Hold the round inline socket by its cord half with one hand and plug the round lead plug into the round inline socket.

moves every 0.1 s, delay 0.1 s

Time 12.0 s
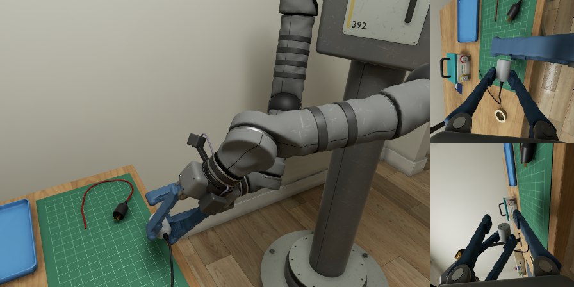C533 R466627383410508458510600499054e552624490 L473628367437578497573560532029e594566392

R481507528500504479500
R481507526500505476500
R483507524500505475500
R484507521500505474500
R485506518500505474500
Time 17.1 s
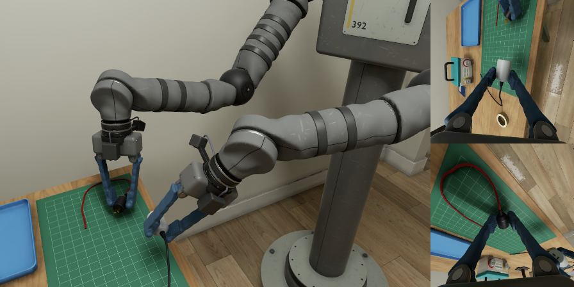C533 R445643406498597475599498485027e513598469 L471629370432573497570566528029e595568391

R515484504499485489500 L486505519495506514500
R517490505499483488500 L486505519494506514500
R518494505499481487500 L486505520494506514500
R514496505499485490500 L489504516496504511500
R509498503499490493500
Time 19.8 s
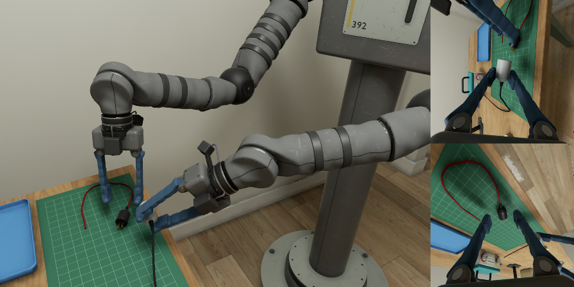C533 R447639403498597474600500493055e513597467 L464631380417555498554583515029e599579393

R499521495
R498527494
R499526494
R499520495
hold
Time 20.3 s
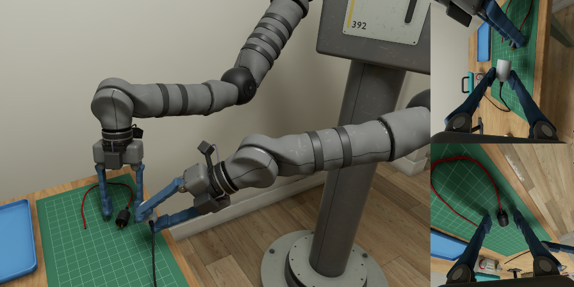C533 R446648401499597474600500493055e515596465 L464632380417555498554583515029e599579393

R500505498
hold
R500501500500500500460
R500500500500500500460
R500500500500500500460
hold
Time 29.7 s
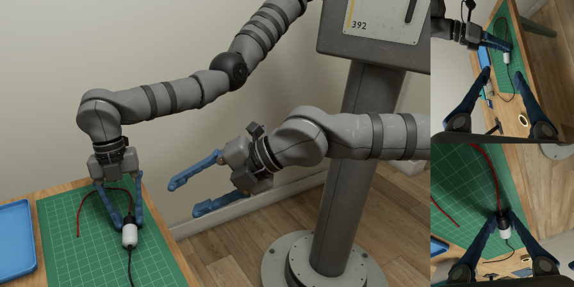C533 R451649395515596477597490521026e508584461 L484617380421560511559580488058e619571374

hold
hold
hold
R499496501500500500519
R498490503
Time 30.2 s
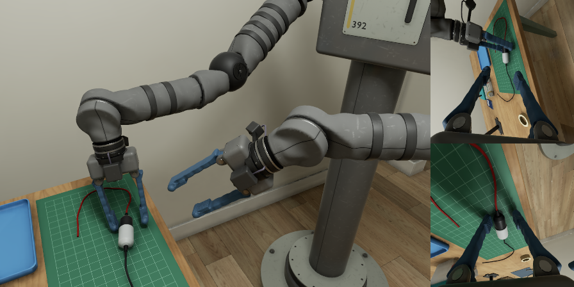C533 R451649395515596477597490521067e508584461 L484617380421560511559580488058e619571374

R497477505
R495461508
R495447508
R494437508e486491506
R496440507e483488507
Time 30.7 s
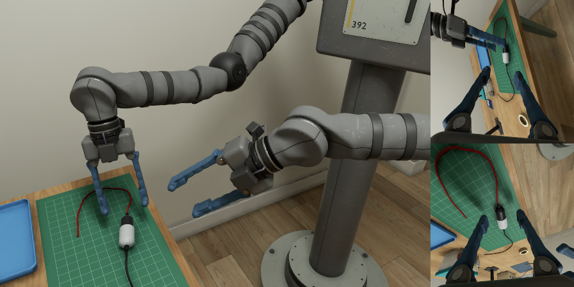C533 R449633398514596477597491521070e506584462 L484617380421560511559580488058e619571374

R497450505
R499467503
R500482501 L500500499
R499492501
hold
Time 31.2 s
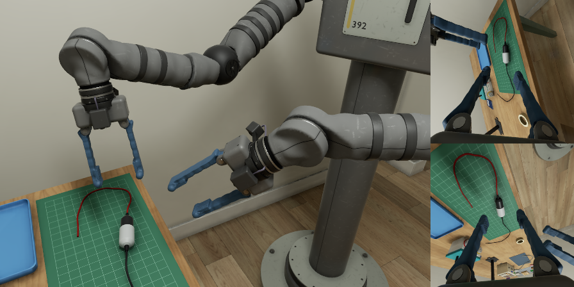C533 R448620399514596477597490521070e502580463 L484617380421560511559580488058e619571374

hold
hold
hold
hold
hold
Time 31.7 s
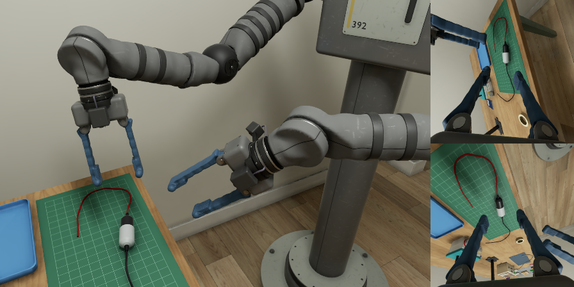C533 R448619399515596477597490521070e502580463 L484617380421560511559580488058e619571374

hold
hold
hold
hold
hold
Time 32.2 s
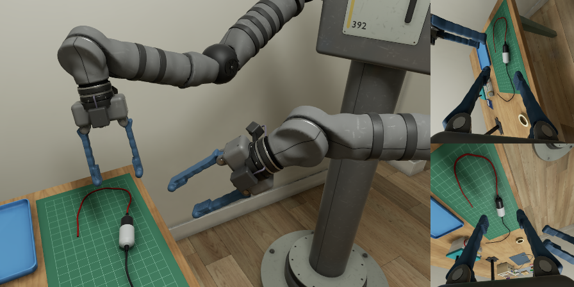C533 R448619399515596477597490521070e502580463 L484617380421560511559580488058e619571374

done
